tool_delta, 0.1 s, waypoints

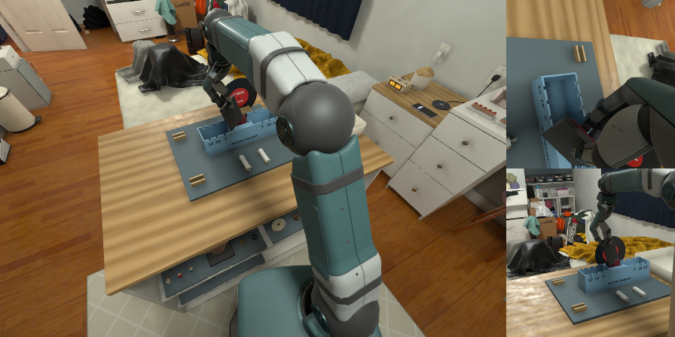R -86 411 590, 41 91 -1, -78 35 51, 10, tips 15 32 124, 21 57 126, 4 56 125. Base. Camera 628, 0 78 62, 100 0 0

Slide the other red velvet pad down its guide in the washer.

R453501521491522544490t501512496i500492497m500496498 B500500500
